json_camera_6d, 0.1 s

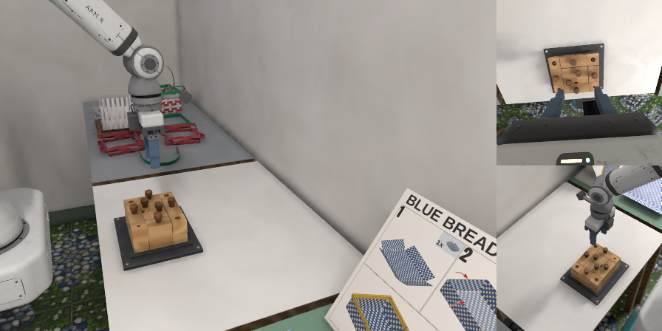R -228 -18 893, -2 92 40, 40 37 -84, 55. Camera 579, 2 -91 -41
{"arm": {"position": [-0.228, -0.018, 0.893], "rotation": [0.916, -0.147, 0.372, 0.400, 0.374, -0.837], "gripper": 0.055}}

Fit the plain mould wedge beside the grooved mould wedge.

{"arm": {"position": [-0.228, -0.021, 0.891], "rotation": [0.916, -0.142, 0.374, 0.400, 0.380, -0.834], "gripper": 0.095}}
